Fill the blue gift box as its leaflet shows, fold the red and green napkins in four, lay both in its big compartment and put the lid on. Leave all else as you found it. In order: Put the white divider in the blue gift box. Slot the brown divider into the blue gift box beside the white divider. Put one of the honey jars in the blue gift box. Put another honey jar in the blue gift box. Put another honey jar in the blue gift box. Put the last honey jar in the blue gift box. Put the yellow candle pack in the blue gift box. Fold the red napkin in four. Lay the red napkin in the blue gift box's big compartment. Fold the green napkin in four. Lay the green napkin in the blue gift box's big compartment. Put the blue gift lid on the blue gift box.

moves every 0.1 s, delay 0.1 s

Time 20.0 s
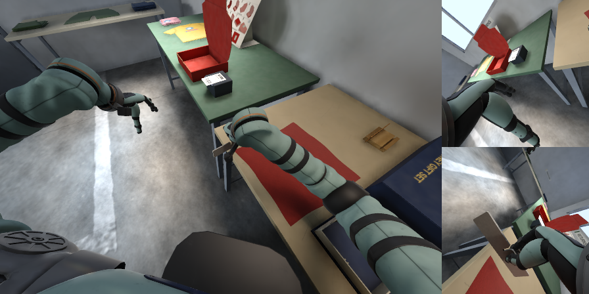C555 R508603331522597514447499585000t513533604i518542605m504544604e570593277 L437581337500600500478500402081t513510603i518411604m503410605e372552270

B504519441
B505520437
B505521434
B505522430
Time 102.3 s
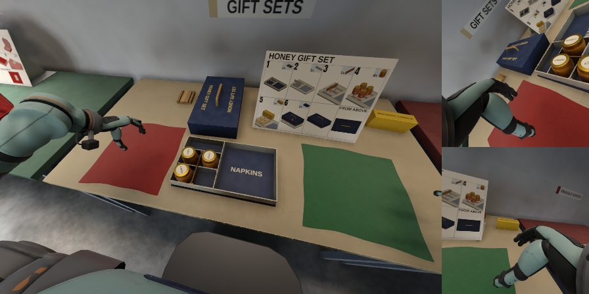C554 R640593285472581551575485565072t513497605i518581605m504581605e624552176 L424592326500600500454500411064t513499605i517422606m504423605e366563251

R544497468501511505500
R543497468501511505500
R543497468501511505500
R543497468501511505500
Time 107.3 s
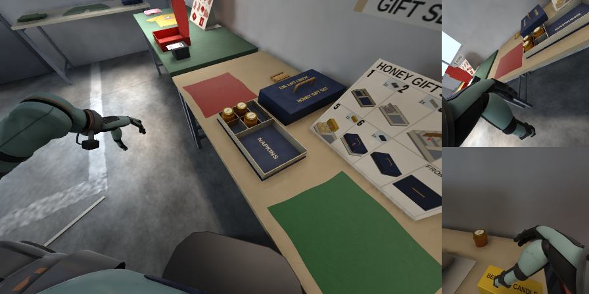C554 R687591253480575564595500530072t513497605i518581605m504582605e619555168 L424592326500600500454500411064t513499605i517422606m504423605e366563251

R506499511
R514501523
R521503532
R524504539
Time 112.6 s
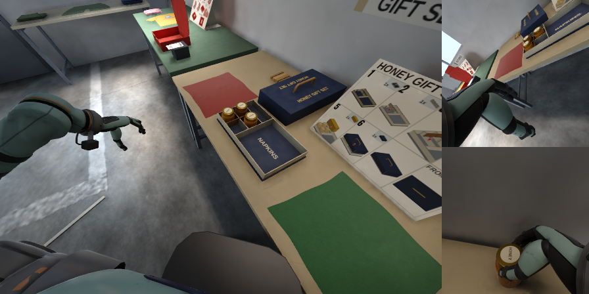C555 R698612306480574564595500530045t513510605i518567605m504568605e629572223 L424592326500600500454500411064t513499605i517422606m504423605e366563250

R506478485
R509473477t502524495
R511472470
R509473467t503524495i499485497
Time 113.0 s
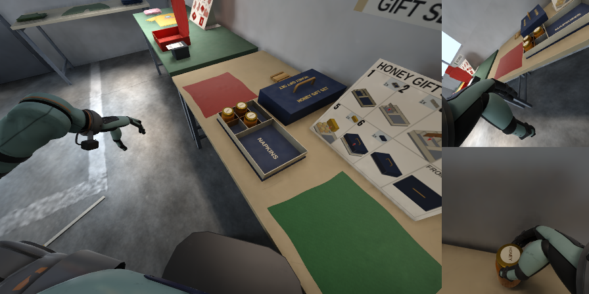C555 R702602297480574564595500530045t512510605i518567605m504568605e631566216 L424591326500600500454500411064t513499605i517422606m504423605e366563250

R506474463t504525495
R502475460
R494478458500498500500
R484480458500496500500
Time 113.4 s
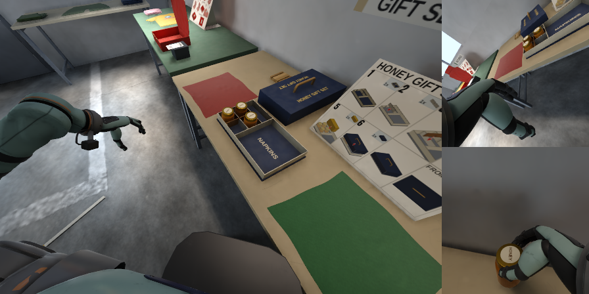C555 R703593280479574564595500531045t513510605i518567605m504568605e631559200 L424591326500600500454500411064t513499605i517422606m504423605e366563250

R473484461500494500500
R463490466500491500500
R457494469500489500500e482501454
R454495471500488501500t503526495i499484497e480505458
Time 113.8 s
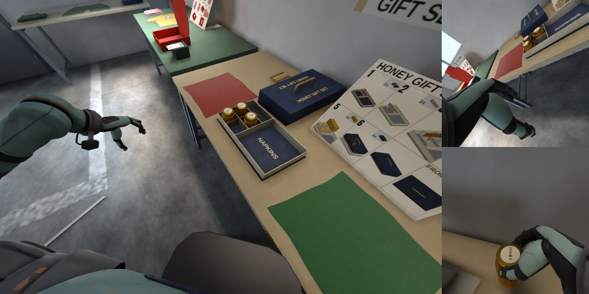C554 R691589267473574561591499540045t513510605i518567605m504568605e627556185 L424592326500600500454500411064t513499605i517422606m504423605e366563251

R453495472501487501500e479508462
R453496474501487501500
R451497479500487500500
R448497485500486500500
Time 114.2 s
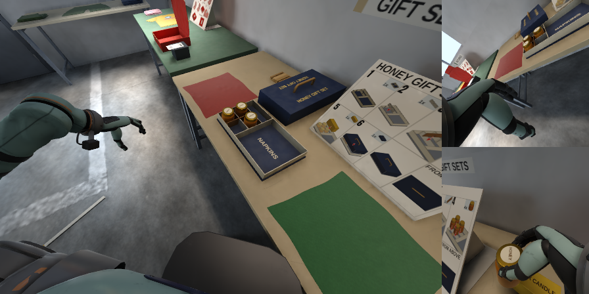C554 R671588256463574555583500556045t513510605i518567605m504568605e618558167 L424592326500600500454500411064t513499605i517422606m504423605e366563251

R447497493500486501500
R447497502500486501500
R449498512501486501500
R452498520501486501500
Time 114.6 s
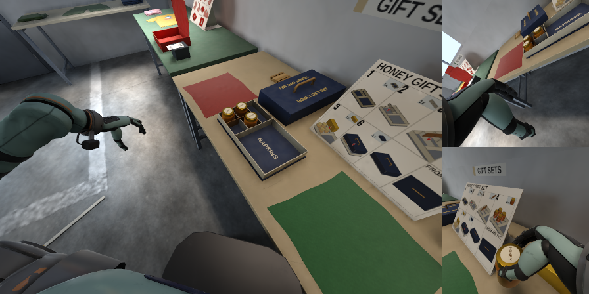C554 R648587255453575547570499572045t513510605i518567605m504568605e610560158 L424592327500600500454500411064t513499605i517422606m504423605e366563251

R454498526500487501500
R457498532500488501500
R459498535501489501500
R460498536501489501500
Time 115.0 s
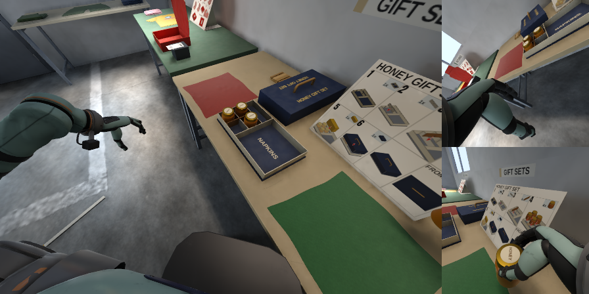C554 R628587267444574537555500584045t513510605i518567605m504568605e613559161 L424592326500600500454500411064t513499605i517422606m504423605e366563251

R460498537500489500500e523487530
R460498537500489500500e523485533
R460497536501489501500e522483538
R459497537501490501500e521480543
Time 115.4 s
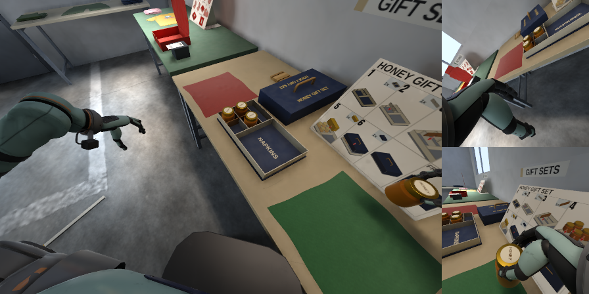C555 R610587282439574526540501592045t513510605i518567605m504568605e622553173 L424591326500600500454500411064t513499605i517422606m504423605e366562251

R459497536501490500500e518473549
R459498535501490500500
R465499530501492500500
R478497520501495500500
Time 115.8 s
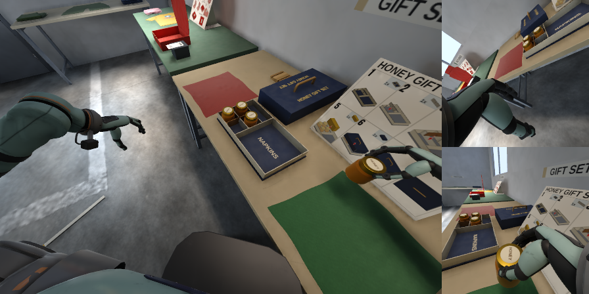C555 R592587297435574517525500597045t513510605i518567605m504568605e630541194 L424591326500600500454500411064t513499605i517422606m504423605e366562250

R487497512501497500500e500481525
R489497510501498500500e502497519
R488497510500498500500e505514514
R487498510500497500500
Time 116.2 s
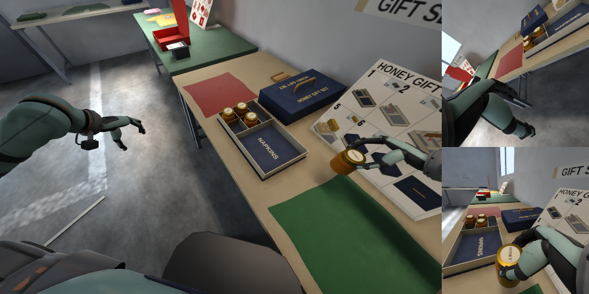C555 R586587304434574514521500598045t513510605i518567605m504568605e631533207 L424592326500600500454500411064t513499605i517422606m504423605e366562250

R482498514500496500500
R471498523500494500500
R462498531501493500500
R458498534501492500500
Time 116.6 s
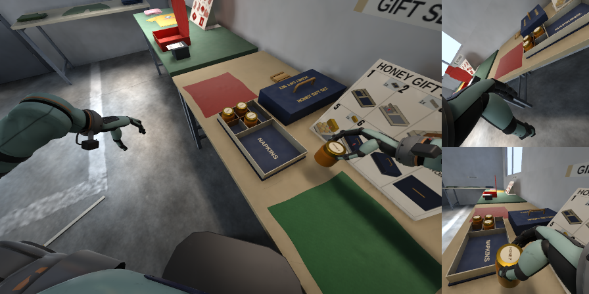C554 R575588312433574508513501599045t513510605i518567605m504568605e633548216 L424592326500600500454500411064t513499605i517422606m504423605e366562251

R457497533501492500500
R457497532501493500500
R457498532501494500500
R458499531501494500500
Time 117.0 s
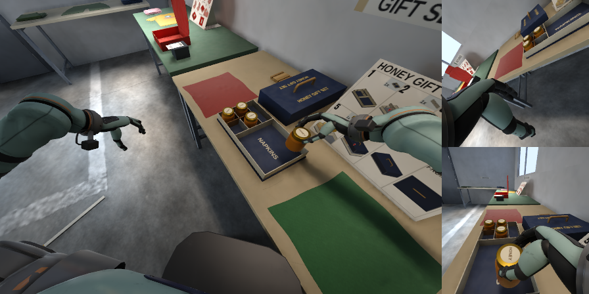C555 R556588327433574500501500600045t513510605i518567605m504568605e628563239 L424592326500600500454500411064t513499605i517422606m504423605e366562250

R458499531501494500500
R458499531501494501500
R458499531501494501500
R458499532501494500500
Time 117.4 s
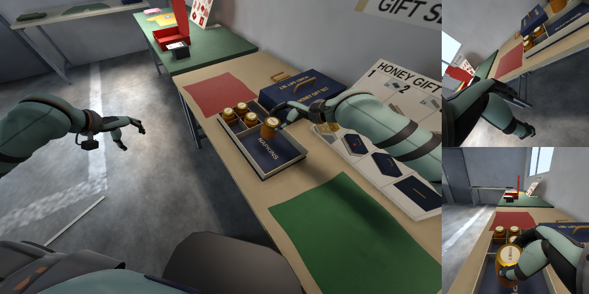C555 R537589341433574494491500600045t513510605i518567605m504568605e616569260 L424592326500600500454500411064t513499605i517422606m504423605e366562250

R459499531500494500500
R459499531500494501500
R463499528501495501500
R472498521501497501500
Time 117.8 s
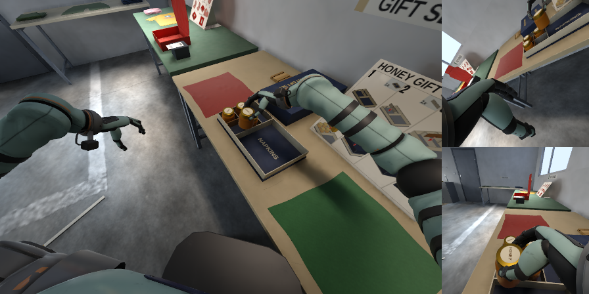C555 R519590354435574486481501598045t513510605i518567605m504568605e598570277 L424592326500600500454500411064t513499605i517422606m504423605e367562250

R483498514501498501500
R494498506
hold
hold
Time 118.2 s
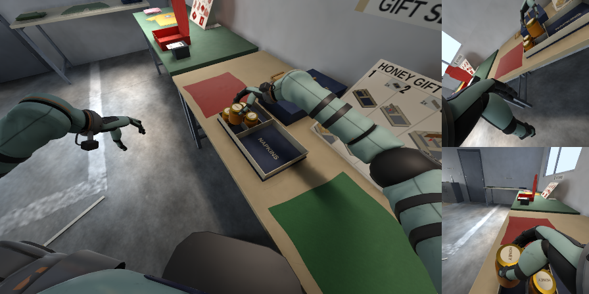C555 R512590360435574485477501597045t513510605i518567605m504568605e588569283 L424592326500600500454500411064t513499605i517422606m504423605e367562250

hold
hold
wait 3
R503497499
hold
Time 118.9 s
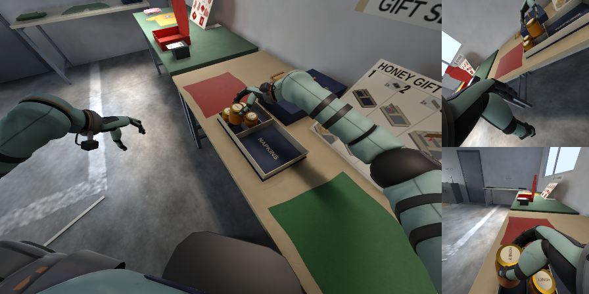C555 R512590360434574485478500598045t513510605i518567605m504568605e588570283 L424592326500600500454500411064t513499605i517422606m504423605e367562250

Rt501526494m500491498
hold
hold
R502508500501500499500
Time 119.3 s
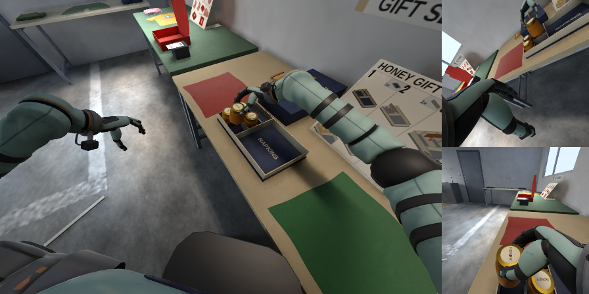C555 R512590360434574485478500598045t512510604i518567605m503568605e588570283 L424592326500600500454500411064t513499605i517422606m504423605e367562250

R504518502501500498500
R504524502t503525495
R502526500
R501526499
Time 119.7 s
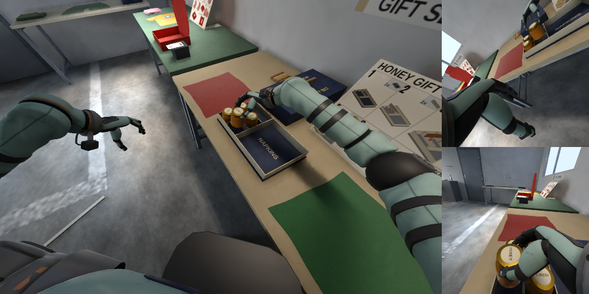C555 R513600361436575485478500598045t512510604i518567605m503568605e586575282 L424592326500600500454500411064t513499605i517422606m504423605e367562250

R501523499
R500517498
R501510498t502524496
R501503499
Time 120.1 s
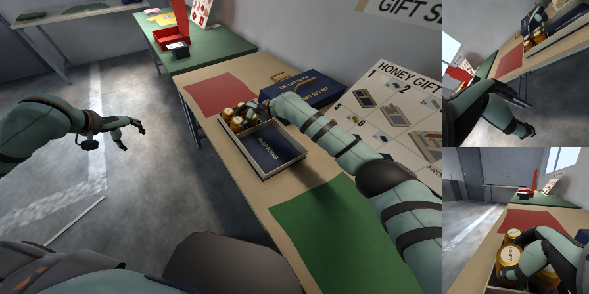C555 R513610361436575485478500598045t513510604i518567605m503568605e584579280 L424592326500600500454500411064t513499605i517422606m504423605e367562250

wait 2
Rt502519497i500488498m500494499
Rt500507500i500496500m500498500
R501497498t500499500i500501500m500501500
R501494498t500499500i500501500m500501500
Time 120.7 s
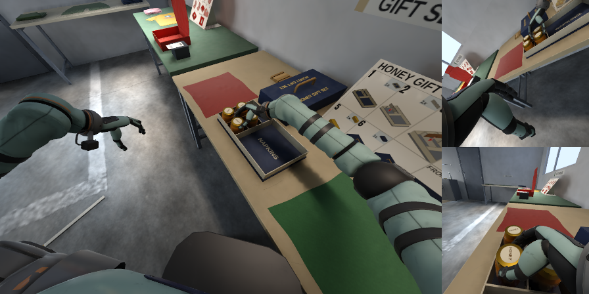C555 R513610361436575486478500598047t513509605i518568605m503568605e584579281 L424592326500600500454500411064t513499605i517422606m504423605e367562250

R501484498t500499500i500502500m500502500
R504475496500501499500t500498500i500502500m500502500
R517476486499504498500t500494500i500505500m500506500
R531481475499506497500t500491500i500510500m500511500
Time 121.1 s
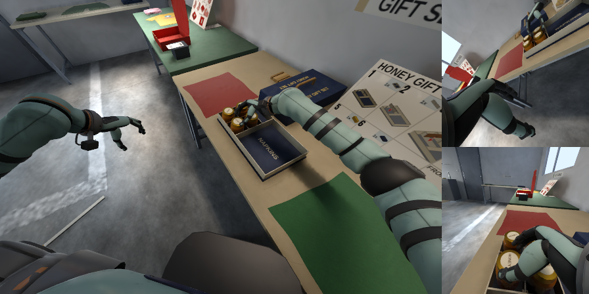C555 R515603360437576486479500598051t513507605i518570605m503570605e586576281 L424592326500600500454500411064t513499605i517422606m504423605e367562250

R539489468499508496500t500491500i500511500m500510500
R542496466498509496500
R542498466498509496500
R542499466498508495500
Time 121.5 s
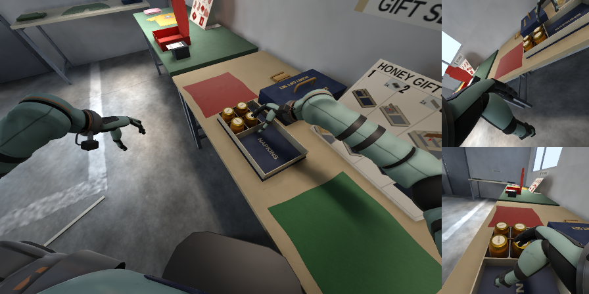C555 R534600346440580494494503600072t512497605i518581605m503581605e608572267 L424592326500600500454500411064t513499605i517422606m504423605e366562250

R542499465498508495500
R542499465498509495500
R542499466498509495500
R543499466498509496500
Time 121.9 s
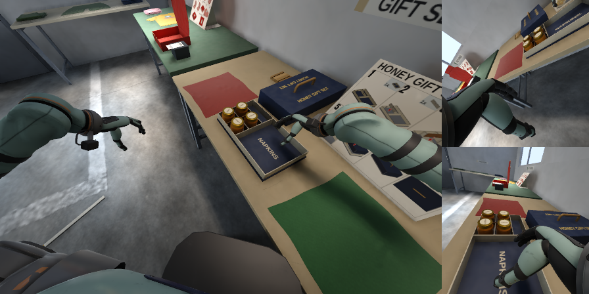C555 R550600333445584500507505600072t512497605i518582605m503581605e619569255 L424592326500600500454500411064t513499605i517422606m504423605e366563250

R543499466498509496500
R542499466498509495500
R542499466498508495500
R542499466498509495500
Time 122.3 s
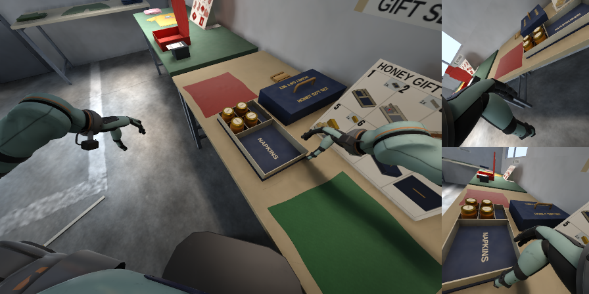C555 R570600317452588506522506597072t512497605i518582605m503581605e631556232 L424592326500600500454500411064t513499605i517422606m504423605e366562250

R542499466498509495500
R542499466498509495500
R541499466498509495500
R540499466498509495500
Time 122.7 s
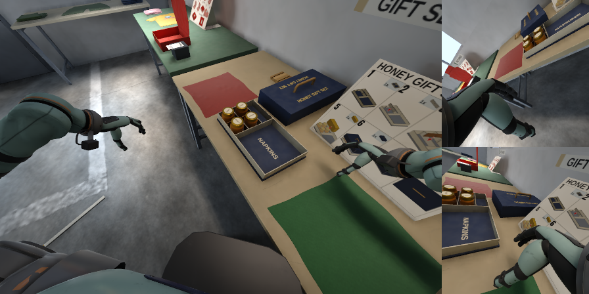C555 R587600305459591509534506594072t512497605i518582605m503581605e633543218 L424592326500600500454500411064t513499605i517422606m504423605e366562250

R540499465498509495500
R539498464498509495500
R537498463498509495500
R536499462498509495500
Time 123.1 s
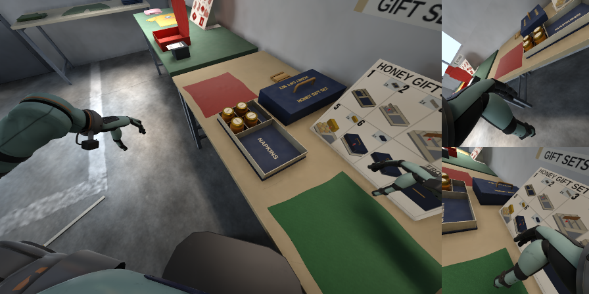C554 R604600290467594512547505588072t512497605i518582605m503581605e626518206 L424592326500600500454500411064t513499605i517422606m504423605e366562251

R535499460498509495500
R533499458498510495500
R532499457498510495500
R533500459498510495500
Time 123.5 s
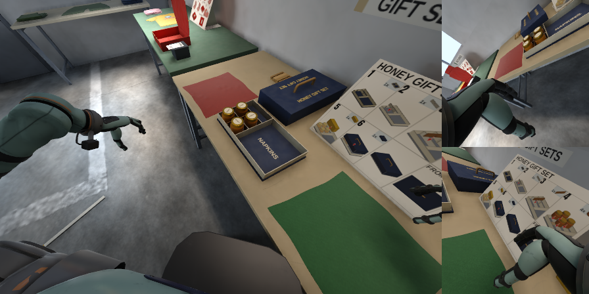C555 R620600272475596515560503580072t512497605i518582605m503581605e616505197 L424592326500600500454500411064t513499605i517422606m504423605e366562251

R537500463497511495500
R541500469496512494500
R545499476495512495500
R548499482495512495500
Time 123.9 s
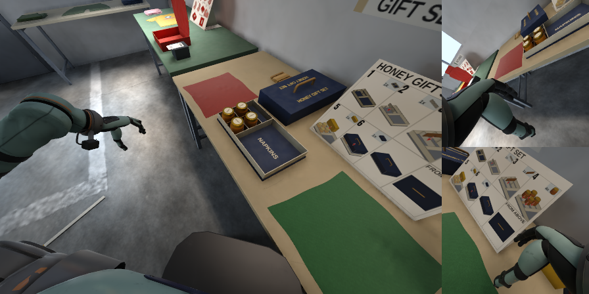C554 R640600256486598513574502567072t512497605i518582605m503581605e610501190 L424592326500600500454500411064t513499605i517422606m504423605e367562251

R550499487495512495500
R551499491495513496500
R552499495494513496500
R553499497494512496500
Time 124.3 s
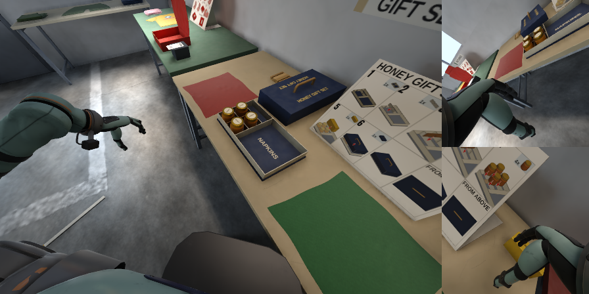C554 R662600252493600507586502552072t512497605i518582605m503581605e613500202 L424592326500600500454500411064t513499605i517422606m504423605e366562251

R552500497495512496500
R549501498496512496500
R535506499497509496500
R520511499498505497500
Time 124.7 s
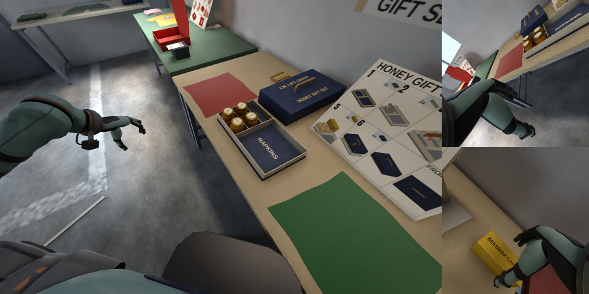C555 R681600251498600501592501538072t512497605i518582605m503581605e615502218 L424592326500600500454500411064t513499605i517422606m504423605e366562251

R510508498
hold
hold
R499498500500501500500
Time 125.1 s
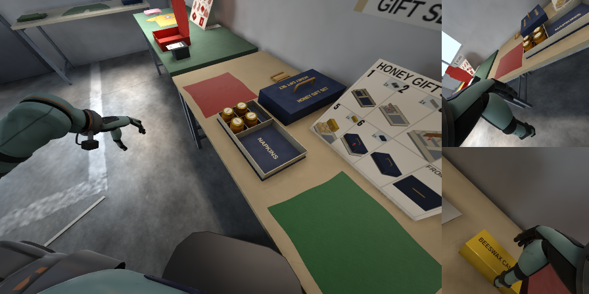C554 R685604251500600500593500536072t512497605i518582605m503581605e618506221 L424592326500600500454500411064t513499605i517422606m504423605e366562251

hold
hold
hold
hold
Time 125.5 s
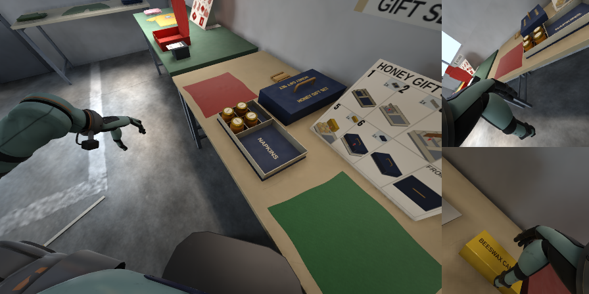C555 R685603251500600500594500535072t512497605i518582605m503581605e618506222 L424592326500600500454500411064t513499605i517422606m504423605e366562250

R498499499
hold
R498499499
hold
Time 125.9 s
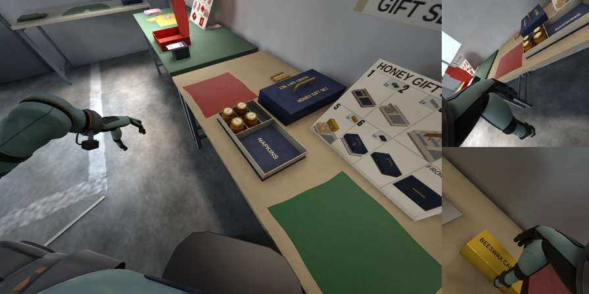C554 R684604251500600500594500535072t512497605i518582605m503581605e618506222 L424592326500600500454500411064t513499605i517422606m504423605e366562251

hold
R499509499500499500500t500502500i500498500m500497500
R498519500t500504500i500495500m500495500
R499522499t500504500
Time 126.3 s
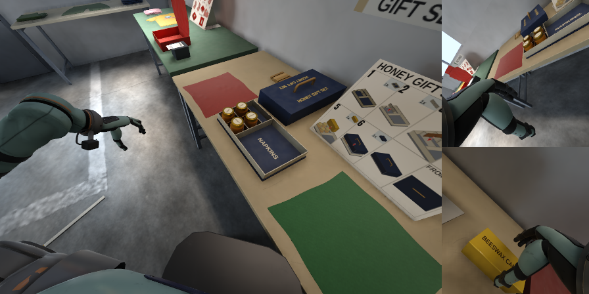C555 R684607251500600500593500536070t513498605i518580605m503580605e619507220 L424592326500600500454500411064t513499605i517422606m504423605e366562250

R499519499t500504500i500496500m500495500
R499511499t500504500i500496500m500495500
Rt500504500i500495500m500495500
Rt500504500i500496500m500495500
